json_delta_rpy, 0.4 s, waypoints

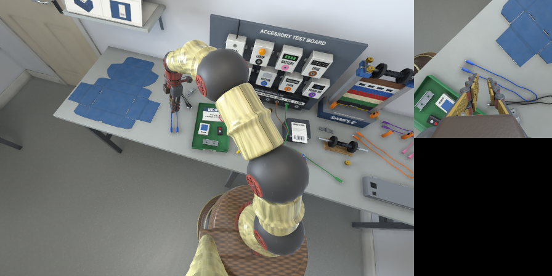R 584 406 120, -11 16 -98, 82 57 0, 22. Base. Camera 40 199 909, 43 2 -90, 5 -100 0

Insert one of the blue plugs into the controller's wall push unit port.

{"arm": {"position": {"x": -37.3, "y": 8.7, "z": -2.3}, "rotation": {"roll": -0.1, "pitch": 0.0, "yaw": 24.8}}}
